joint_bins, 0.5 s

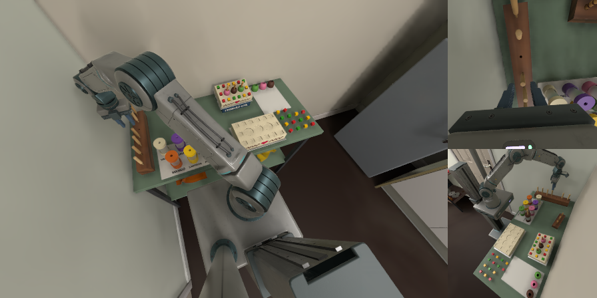R joints -36 48 5 68 -4 64 42, 562 395 170, 0 0 -100, -2 -100 0, 34. Torso joints 540. Base. Camera -15 128 733, 45 -17 -88, -35 -94 0

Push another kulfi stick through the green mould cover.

127 136 127 140 127 108 130 78 128 128 128 128
